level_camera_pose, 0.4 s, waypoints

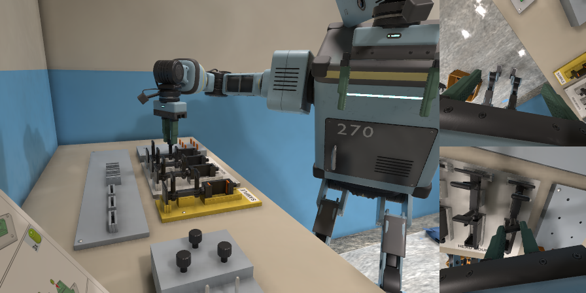R -153 217 858, 0 100 -1, -73 0 68, 27. L 271 50 463, 0 100 0, -87 0 49, 110. Base. Camera 300, 1 27 96, 100 -2 0
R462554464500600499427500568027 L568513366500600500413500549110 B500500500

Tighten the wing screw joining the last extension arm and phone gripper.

R462554464500600499510501599000
